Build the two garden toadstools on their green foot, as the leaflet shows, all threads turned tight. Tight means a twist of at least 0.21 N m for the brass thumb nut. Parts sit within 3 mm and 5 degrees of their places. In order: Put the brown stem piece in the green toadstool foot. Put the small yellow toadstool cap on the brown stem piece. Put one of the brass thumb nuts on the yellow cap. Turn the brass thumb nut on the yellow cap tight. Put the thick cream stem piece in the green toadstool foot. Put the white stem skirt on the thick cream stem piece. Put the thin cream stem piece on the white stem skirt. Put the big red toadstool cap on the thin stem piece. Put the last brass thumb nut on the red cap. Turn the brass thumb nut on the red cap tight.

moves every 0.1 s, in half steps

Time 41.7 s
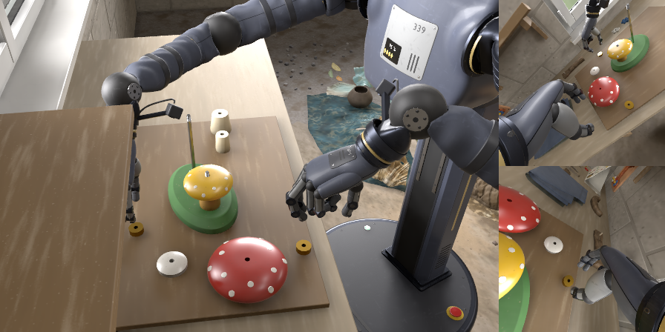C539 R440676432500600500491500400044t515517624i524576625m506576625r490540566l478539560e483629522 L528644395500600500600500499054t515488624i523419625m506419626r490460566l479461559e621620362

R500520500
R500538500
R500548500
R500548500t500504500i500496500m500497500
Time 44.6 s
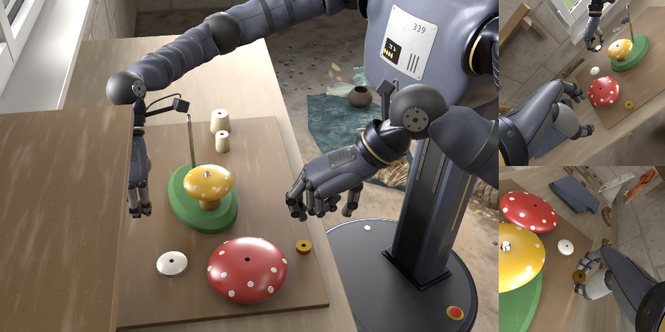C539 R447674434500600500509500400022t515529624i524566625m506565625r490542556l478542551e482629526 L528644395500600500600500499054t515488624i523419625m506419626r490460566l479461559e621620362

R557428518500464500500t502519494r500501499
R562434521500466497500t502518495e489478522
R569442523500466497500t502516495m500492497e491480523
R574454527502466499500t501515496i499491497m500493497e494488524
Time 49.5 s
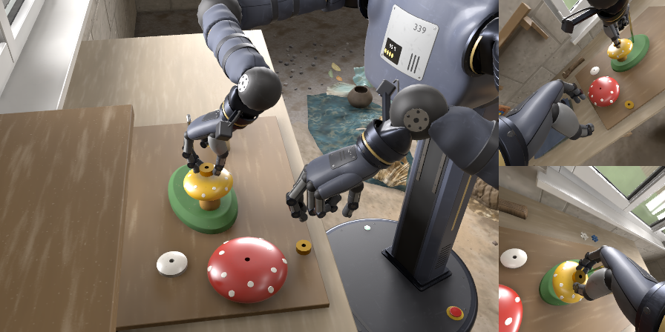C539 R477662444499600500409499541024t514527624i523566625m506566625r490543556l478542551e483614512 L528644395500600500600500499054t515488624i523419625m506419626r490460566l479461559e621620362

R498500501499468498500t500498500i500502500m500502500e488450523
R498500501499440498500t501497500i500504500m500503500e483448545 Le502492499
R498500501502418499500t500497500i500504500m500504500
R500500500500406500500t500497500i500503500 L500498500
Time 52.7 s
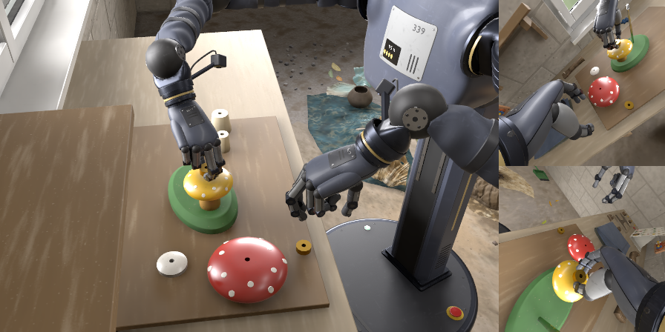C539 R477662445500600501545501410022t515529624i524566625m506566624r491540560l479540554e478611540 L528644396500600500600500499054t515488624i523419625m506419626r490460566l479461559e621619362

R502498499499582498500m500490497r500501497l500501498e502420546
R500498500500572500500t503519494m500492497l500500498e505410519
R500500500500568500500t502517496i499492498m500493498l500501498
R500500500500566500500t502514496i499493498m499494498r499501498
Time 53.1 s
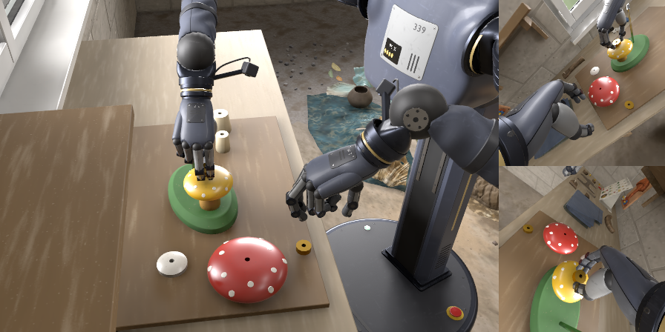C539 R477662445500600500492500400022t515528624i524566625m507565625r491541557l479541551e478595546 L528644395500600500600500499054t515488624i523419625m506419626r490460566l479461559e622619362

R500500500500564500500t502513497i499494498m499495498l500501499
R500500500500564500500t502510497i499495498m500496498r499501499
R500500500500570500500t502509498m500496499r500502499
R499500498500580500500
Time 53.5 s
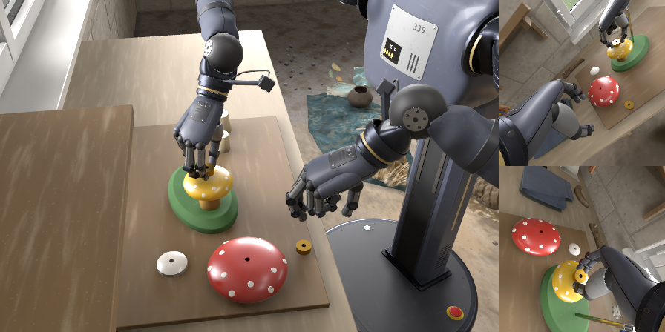C539 R477662445500600501445501417023t515528624i524567625m506566625r490543556l478542551e479589542 L528644395500600500600500499054t515488624i523419625m506419626r490460566l479461559e622619362

R499498498500590500500t502514496i499492498m500494498r500501500
R499498498500600500500t502516495m500493497e507496424
R499500498500608500500i499491498
R499498498500610500500i499492498m500494498e517502405
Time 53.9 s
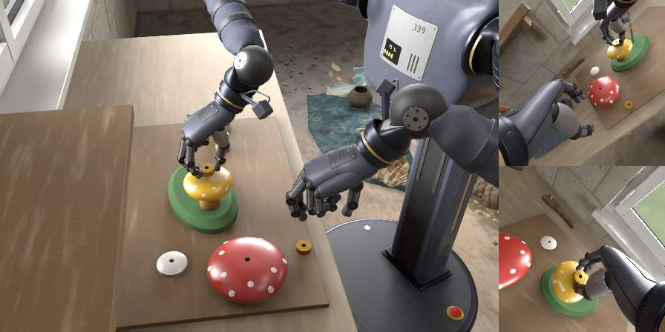C539 R477662445501600500402501478022t515528624i524566625m506565624r490543556l478542551e481589528 L528644395500600500600500499054t515488624i523419625m506419626r490460566l479461559e621619362

R499498498501608502500
R499498498501596502500
R500498500500576500500t501511497i499495499m500496499e520512439
R498498501500542500500t501503500i500499500m500499500
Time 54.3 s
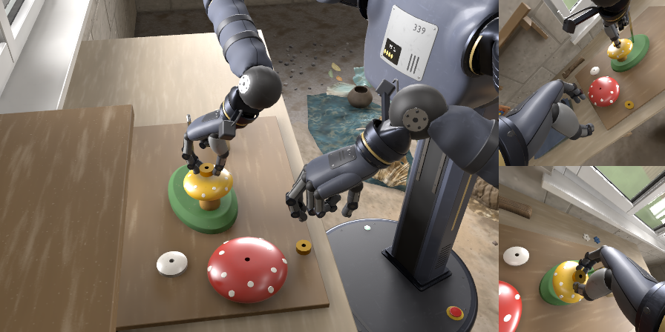C539 R477662444500600500408500540023t515528624i524566625m506565625r490543556l478542551e485592511 L528644395500600500600500499054t515488624i523419625m506419626r490460566l479461559e621619362

Rt501499500i500501500m500501500
Rt501498500i500502500m500502500
Rt501497500i500504500m500503500
Rm500503500
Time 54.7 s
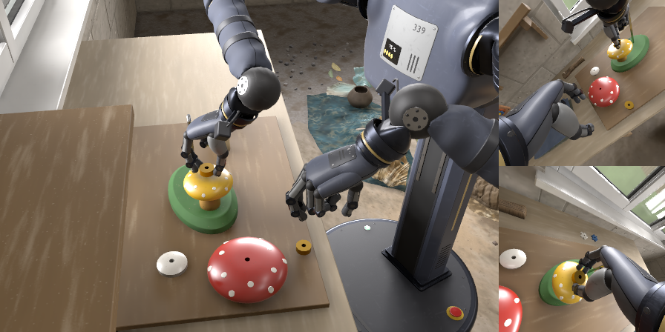C539 R477662445500600500409500542030t515524624i524569625m506568625r490543556l478542551e485592510 L528644395500600500600500499054t515488624i523419625m506419626r490460566l479461559e621619362

hold
Rt500499500m500502500r500498502l500499502
R500500500500498500500r500497504l500499503
R500500500500480500500i500501500r500498506l501497504
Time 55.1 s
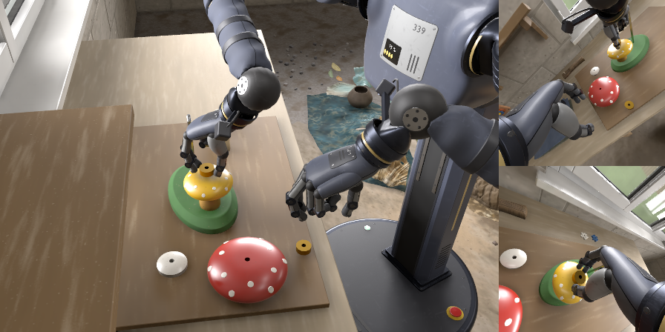C539 R477662444500600500408500540032t515523624i524570625m506570625r490541559l478541553e485592510 L528644395500600500600500499054t515488624i523419625m506419626r490460566l479461559e621619362

R500500500500452500500m500501500r500499505l501498505
R501500502499428498500l500500503
R500500503499412498500r500500502l500500503e480484573
R500500503500404500500r500500502
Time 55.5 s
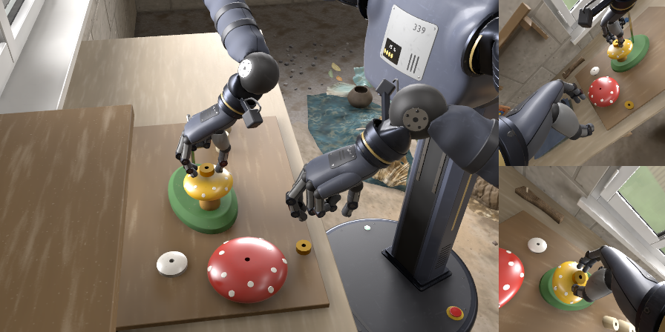C539 R477662445500600500401500484033t515523624i524571625m506571625r490540564l478539558e482589521 L528644395500600500600500499054t515488624i523419625m506419626r490460566l479461559e622619362

R501500502500400500500r500500502
R500500500500400500500r500500502l500500501e489500584
R500500500499400498500
R500500500499410498500e499496558
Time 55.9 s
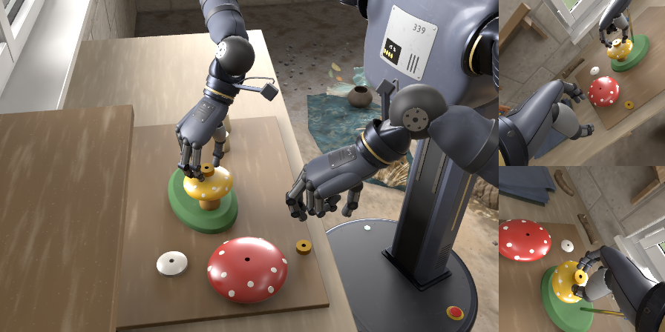C539 R477662445500600501439501421033t515523624i524571625m506571625r490540566l478539559e479589539 L528644395500600500600500499054t515488624i523419625m506419626r490460566l479461559e622619362

R500500500499424498500
R500498500499434498500e501496523
R500500500500436500500
R497500500498438501500
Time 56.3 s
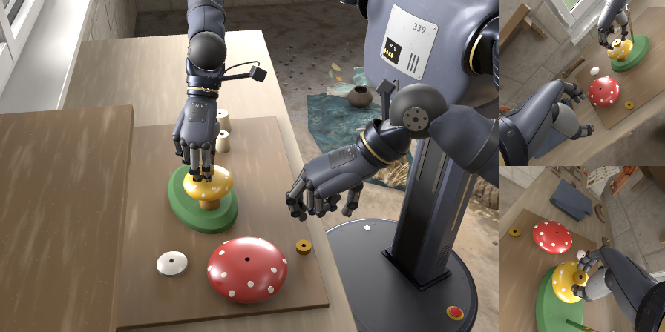C539 R477662444500600501485501401033t515523624i524571625m506571625r490540566l478539559e479589544 L528644395500600500600500499054t515488624i523419625m506419626r490460566l479461559e622619362

R497500500497440500500e491560510
R498500501500436500500
R500502503500428500500
R502500499500422500500
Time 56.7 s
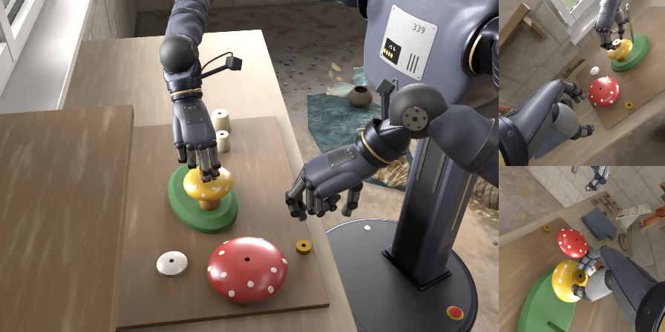C539 R477662445500600500535500406033t515523624i524571625m506571625r490540566l478539559e478601544 L528644396500600500600500499054t515488624i523419625m506419626r490460566l479461559e622619362

R502500499500414500500
R502500499500406500500
R500500500500400500500e510520409
R500500500500400500500
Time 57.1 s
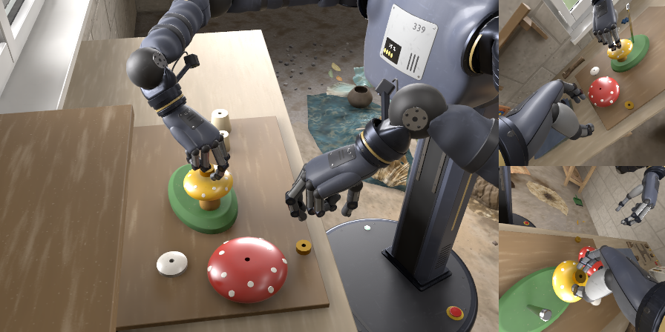C539 R477662445501600500588499452033t515523624i524571625m506571625r490540566l478539559e478610529 L527644395500600500600500499054t515488624i523419625m506419626r490460566l479461559e622619362

R502500499498408501500
R501500502501422502500t500502500i500499500m500499500e523492416
R498500501503450503500t500505500i500495500m500495500
Rt500505500
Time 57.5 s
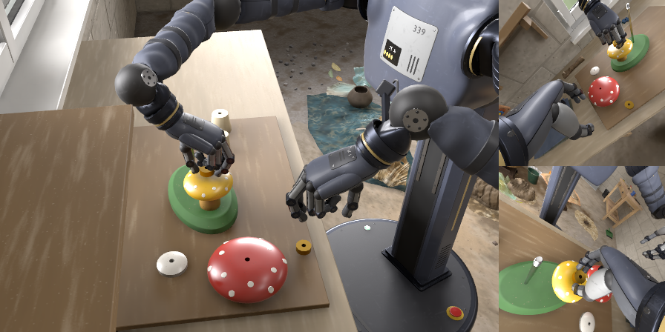C539 R477662444500600500600500498028t515525625i524568625m506568625r490540566l478539559e483609512 L528644395500600500600500499054t515488624i523419625m506419626r490460566l479461559e621620362

R498500501501502502500t500504500i499495500m500495500
R501502502500512500500t500506498i499499499m500499499
R501502502500534500500t501515495i499495498m500495497r500500497l501501498
R500500500500560500500t502522493i499492497m500492496
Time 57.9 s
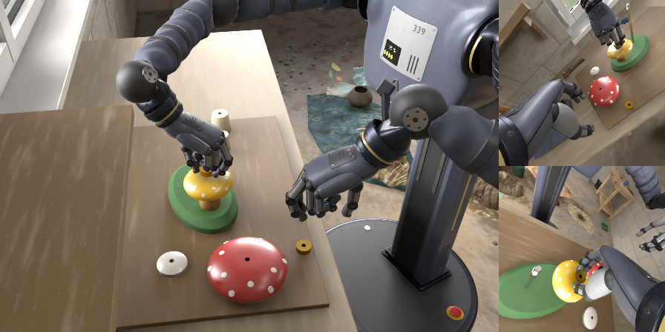C539 R477662444500600500598500479023t514528624i524566625m506566624r490540564l479540558e482610516 L527644395500600500600500499054t515488624i523419625m506419626r490460566l479461559e621619362

R501500502500584500500t503524492i499490497m500490496r500500497l501501497e476496587
R501498502498600501500t504527490i498488497m499488496r500500497
R501498502498606501500m499489496r500500497l500500498
R502498499500606500500i498487497m499488496r500500497l500500498e495462585
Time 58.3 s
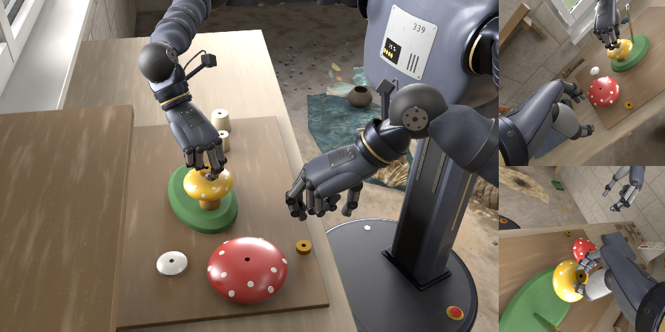C539 R477663445500600501558501418021t514529624i524566625m506566624r490540561l479540555e478608536 L528644396500600500600500499054t515488624i523419625m506419626r490460566l479461559e622619362

R502500499500594500500t504524492i498488497r500500497l500500498e500440557
R500500500498578501500t504522493i498490497m500490497l500501498
R499500498498570501500t504518495i499492498m500493498r500501498l500501498
R499500498499566498500t503513496i499494498m501495498r500501498l500501498e510436502
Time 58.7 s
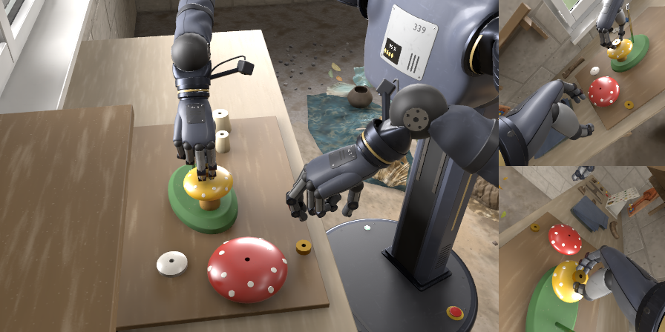C539 R477662445499600500503500400022t515528624i524565625m505565625r490541558l478541552e478596545 L528644395500600500600500499054t515488624i523419625m506419626r490460566l479461559e622619362

R500500500499562498500t502511497i499496499m501497499e508454494
R500500500500562500500t502509498i499497499r500501499e504480492
R502500499500562500500t502510498i499495499
R500500500502570499500t503513497i499494498m499494498r499502499
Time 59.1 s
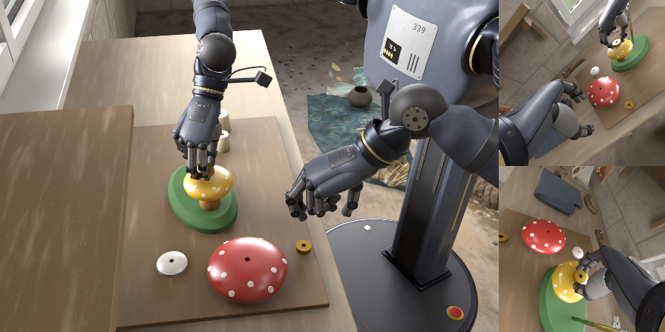C539 R477662445500600500457500410023t515528624i524566625m506566625r490542556l478542551e479589544 L527644396500600500600500499054t515488624i523419625m506419626r490460566l479461559e622619362

R499500498500580500500t503514496
R499500498500590500500i499493498e502498443
R499498498500600500500
R499500498500608500500t502515496e514494405
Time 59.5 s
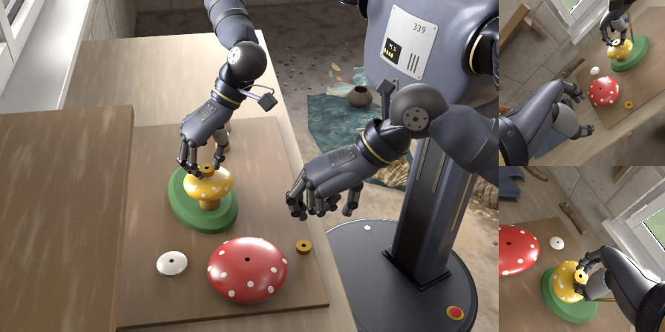C539 R477662445501600500414500449022t515528624i524566625m505565625r490543556l478542551e480589533 L528644396500600500600500499054t515488624i523419625m506419626r490460566l479461559e622619362

R499500498501610502500i499493498m500494498
R499498498501608502500
R497498500502598499500e522516420
R497498500502578499500t502511497i499496499m500496498
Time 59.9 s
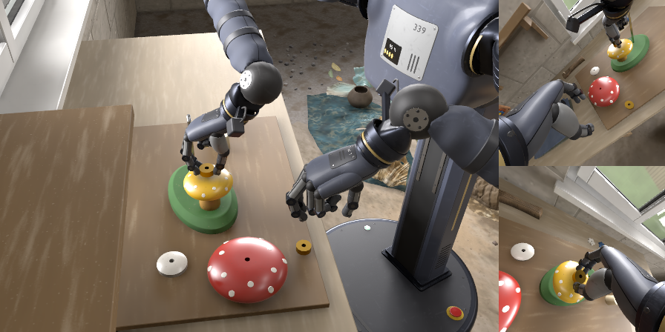C539 R477662444500600500405500531022t514528624i524565625m505565625r490543556l478542551e484590513 L528644395500600500600500499054t515488624i523419625m506419626r490460566l479461559e621619362

R498500501502542499500t501503500i500499500m500499500
R498498501500504500500t501499500i500501500m500501500
R498498501500468500500t501498500i500503500m500502500
R498500501500440500500t501497500i500504500m500504500e487482544
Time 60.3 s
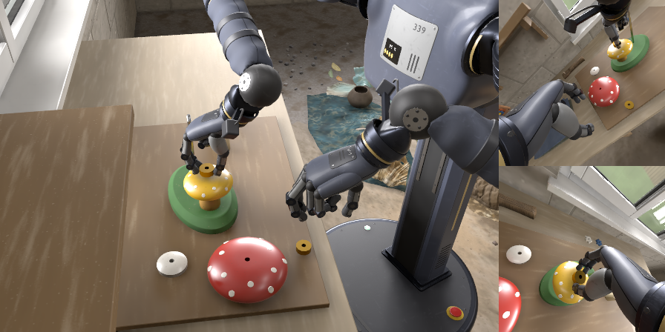C539 R477662444500600500403500526028t515525625i524567625m505567625r490543556l478542551e485591512 L528644395500600500600500499054t515488624i523419625m506419626r490460566l479461559e622619362

R500500500502418499500
R501500502502406499500i500501500
R501500502499402498500t500499500m500501500r500499502l500499502e482494588
R500500503499400498500i500501500r500497503l500498504
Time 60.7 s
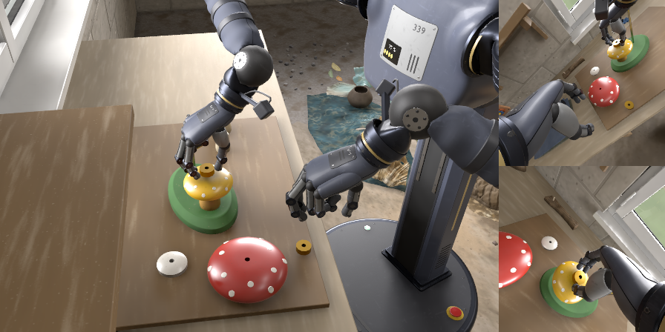C539 R477662444500600501410500457032t515523625i524570625m505570625r490542557l478541552e481588527 L528644395500600500600500499054t515488624i523419625m506419626r490460566l479461559e622619362

R501500502499400498500t500499500m501501500r500498506l500499503e491500583
R500500500499404498500r500499504l501498503
R500500500499416498500l501498503e500494547
R500500500499428498500r500500502l501499503
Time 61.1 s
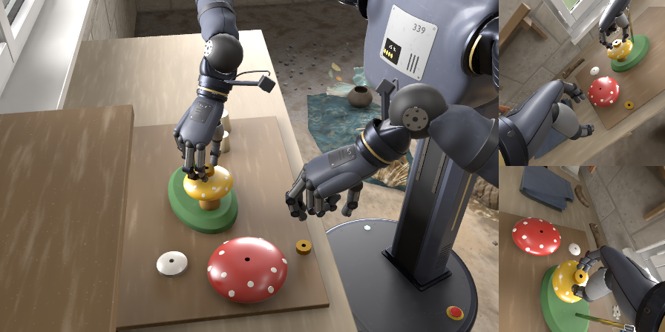C539 R477662445500600501457501410033t515523625i524571625m506571625r490540562l478538557e480588542 L527644396500600500600500499054t515488624i523419625m506419626r490460566l479461559e622619362

R499498498499436498500i500501500r500500502
R499500498497438500500r500500502
R497500500498438501500r500500502l500500501e492548515
R498500501500438500500r500500502e489576509
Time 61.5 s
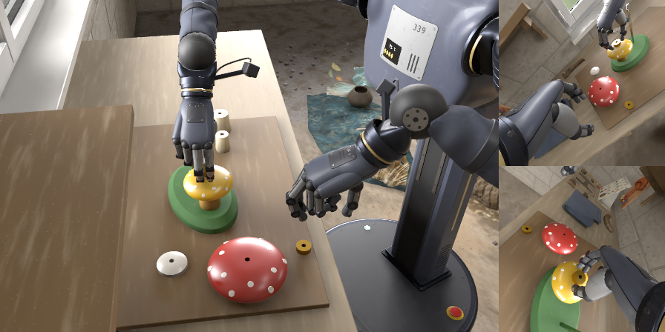C539 R477662444500600500502500400034t515523625i524571625m506571625r490540565l478538559e479593545 L528644395500600500600500499054t515488624i523419625m506419626r490460566l479461559e622619362

R500500500500432500500l500501501e490600498
R498502501500422500500e496592480
R500502503500412500500
R500500500500404500500
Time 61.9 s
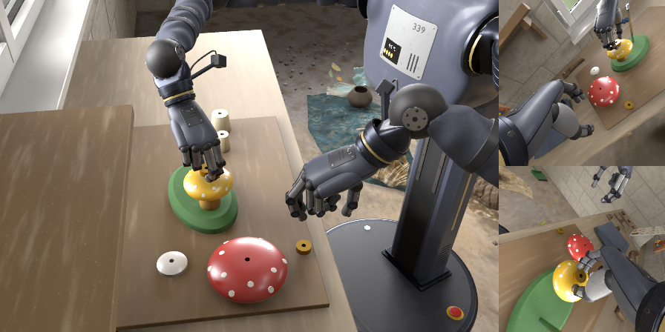C539 R477662445500600500559500419034t515523625i524571625m506571625r490540566l478539559e478611541 L527644396500600500600500499054t515488624i523419625m506419626r490460566l479461559e622619362

R500500497498400501500
R502500499498398501500e513500400
R503500500501404502500
R500498500501418502500e523482408
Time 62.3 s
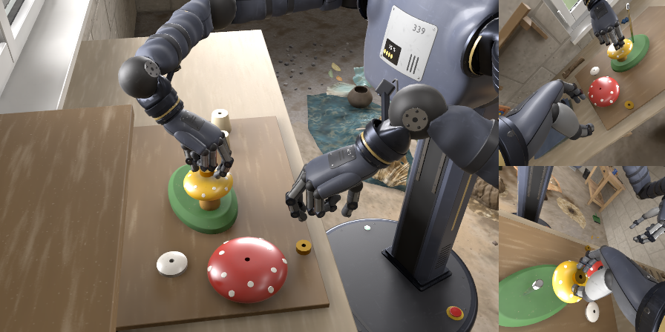C539 R477662444501600500598499479034t515523625i524571625m506571625r490540566l478539559e480613521 L527644395500600500600500499054t515488624i523419625m506419626r490460566l479461559e621619362

R500500500501442502500t500506500i500496500m500495500
R498498501501474502500
R498500501m500495500
Rt500500499i500496500
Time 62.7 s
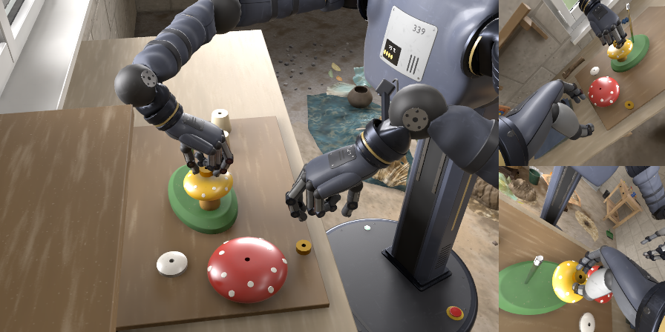C539 R477662444501600500600499497026t515526625i524568625m506566625r490540566l478539559e483611512 L528644395500600500600500499054t515488624i523419625m506419626r490460566l479461559e621619362

Rt501509498i499498500m500497499r500500499
Rt502518495i499495499m500493497r500500497l501500497
Rt502523493i498493498m499491496
R501500502500502500500t502518495i499494498m499493497r500500497
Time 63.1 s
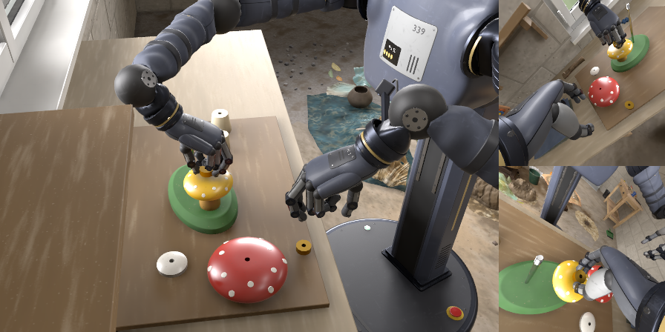C539 R477663444501600500600499497022t515529624i523566625m506565625r490540563l479539557e483611512 L527644395500600500600500499054t515488624i523419625m506419626r490460566l479461559e621619362

R501500502500508500500t501516496r500500497l501501498
R500500500498526501500l501501498
R500500500498552501500t502514496i499495499m500494498r500500497l500500498
R501500502500576500500t501513497i499496499l500500498e477498579
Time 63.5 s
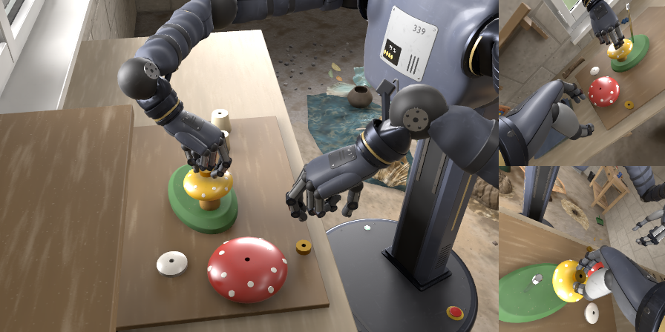C539 R477663445500600500595500469022t515528624i523566625m506565625r490540560l479540554e481612519 L528644395500600500600500499054t515488624i523419625m506419626r490460566l479461559e621619362

R500500500500596500500t501512497m500495499r500501497l500500498
R500500500500606500500l500501498
R500500500500606500500t501511497r500501498l500501498e493478597
R500500500499600498500t501512497m500494498r500501499e498454572
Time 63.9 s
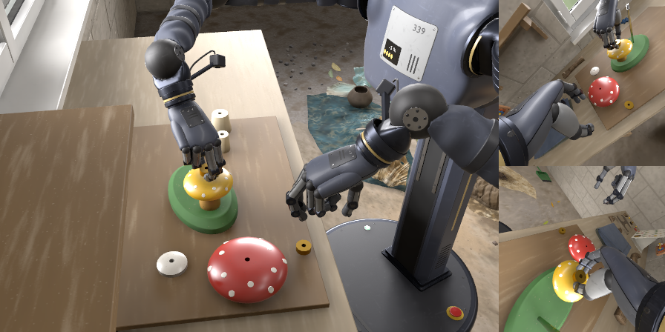C539 R477663445500600501546501411023t515529624i523566625m506566625r490541557l478541552e477609539 L528644396500600500600500499054t515488624i523419625m506419626r490460566l479461559e621619362

R500500500497586500500t501513497i500494499m500493498r500501499l500501499
R499500498498574501500t501512497i500495499r500501499
R499500498500570500500t500509498i500496499m500495498r499501499e505446509
R499500498500568500500t500508498i499497499r499502499e508436494
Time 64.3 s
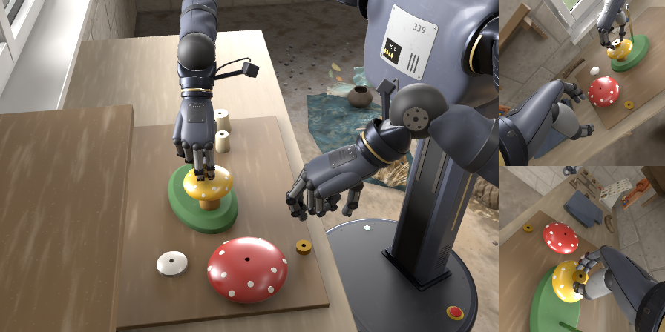C539 R477663445500600500492500400023t515528624i524566625m506566625r490542556l478542551e478597546 L528644396500600500600500499054t515488624i523419625m506419626r490460566l479461559e622619362

R500500500500566500500m500496498
R500500500500566497500t500508498m500496499
R499500498499572498500
R499500498500582500500t501509497m500494498e501490457
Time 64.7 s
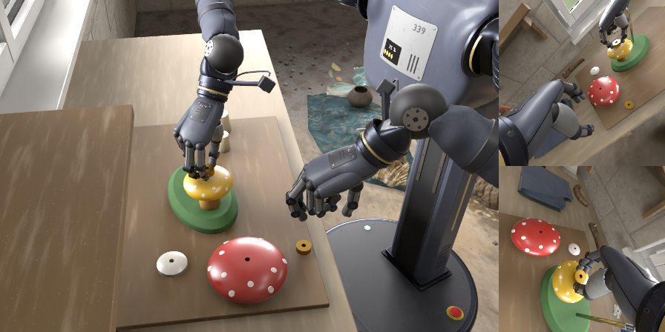C539 R477663445500600500443500418023t514528624i524566625m506566625r490543556l478542551e479591543 L528644396500600500600500499054t515488624i523419625m506419626r490460566l479461559e621619362

R499500498500590500500t502510498
R499500498500600500500i499496499e507494421
R499500498500608500500t501512497i499495499m500494498
R497500500501612502500t501514496m500493498e519502401
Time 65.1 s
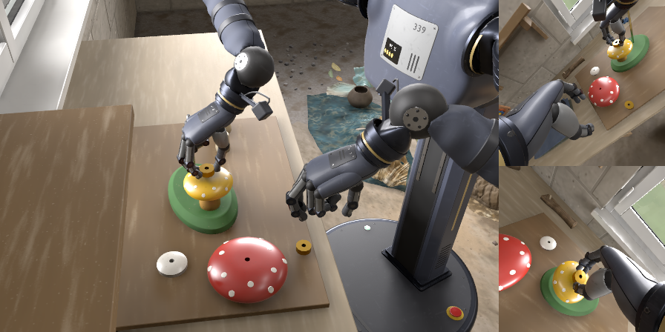C539 R477663444500600500402500480023t514528624i524566625m506565625r490543556l478542551e480590527 L528644395500600500600500499054t515488624i523419625m506419626r490460566l479461559e622619362

R498500501501608502500t501516496i499495499
R500500500500594500500
R498500501502572499500t501510497i500497499m500496498e518512443
R498500501502538499500t501502500i500499500m500499500
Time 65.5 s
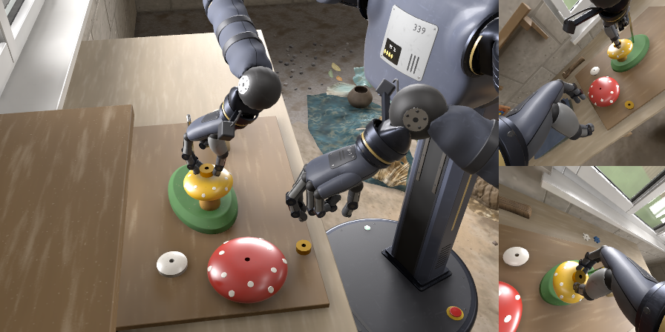C539 R477663444500600500409500540023t514527624i524565625m506565625r490543556l478542551e485593511 L528644395500600500600500499054t515488624i523419625m506419626r490460566l479461559e621619362

R498500501500502500500t501499500i500501500m500501500
R498500501500464500500t501498500i500503500m500502500
R498500501502436499500t501497500i500504500m500503500
R501500502500416497500t500497500m500504500e481484568
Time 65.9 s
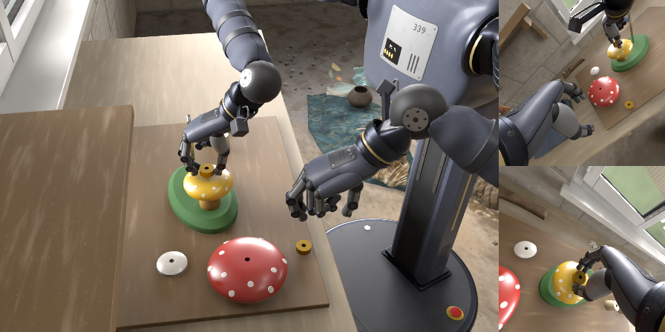C539 R477663444500600501400500509030t515524625i524569625m506568625r490543556l478542551e483591515 L528644395500600500600500499054t515488624i523419625m506419626r490460566l479461559e622619362

R501500502499404498500i500501500
R501500502500400500500t500498500r500499501l500500501e482494591
R501500502500400500500t500499500i500501500m500501500r500498504l501498503
R502498499499400498500r500499503l501497504e491504583
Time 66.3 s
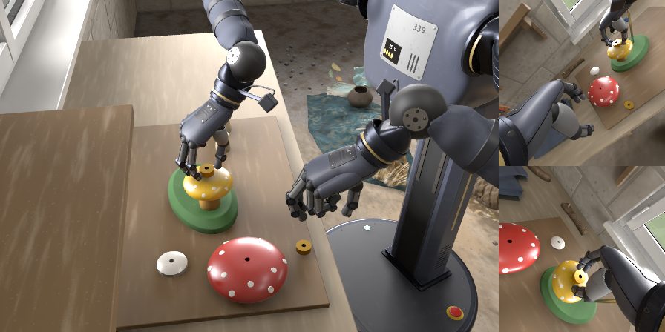C539 R477663445500600501421501439034t515522625i524570625m506571625r490542558l478541553e480590533 L528644395500600500600500499054t515488624i523419625m506419626r490460566l479461559e622619362

R500498500499404498500r500499506l500499504e497500568
R500498500497416500500i500501500l500499503e502490546
R500500500499428498500
R499500498499434498500r500500502l501500502
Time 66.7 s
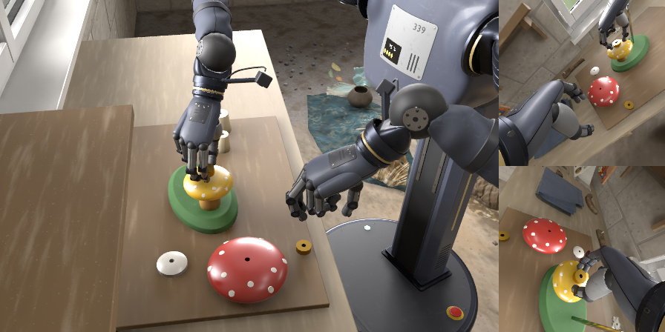C539 R477663445500600501470501405034t515522625i524571625m506571625r490541563l478539557e479589543 L528644395500600500600500499054t515488624i523419625m506419626r490460566l479461559e622619362

R499498498497438500500r500500502l501500502
R497498500497438500500r500500502
R498500501500438500500l500500502e491562502
R501502502500432500500r500499501
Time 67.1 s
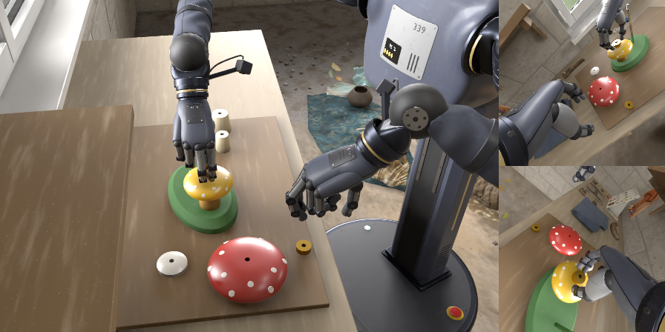C539 R477662445500600500516500401035t515522625i524571625m506571625r490541565l478539559e478598546 L528644396500600500600500499054t515488624i523419625m506419626r490460566l479461559e622619362

R501502502500424500500
R500500500500416500500
R500500497500408500500
R500500497500402500500e508522413
